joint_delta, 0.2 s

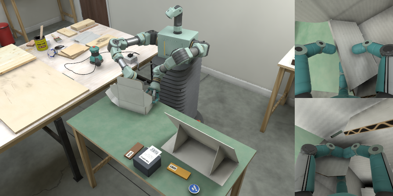R joints 101 24 -121 96 -122 72 117, 578 -136 11, 31 -6 -95, -47 86 -21, 1, tips 0 -8 127, 4 2 127, -12 -3 136. L joints 110 2 -132 123 -164 95 23, 515 39 60, 75 9 -65, 10 -99 -2, 35, tips 0 26 131, 22 -13 132, -21 -14 132. Torso joints 281. Base. Camera 1721 837 1236, -65 -44 -62, -53 85 -4

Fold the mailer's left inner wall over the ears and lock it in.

R487498495489504499498511t500511493i485493486m535490465 L492516512502498510527498t500499501i498501500m498501500 B500500500
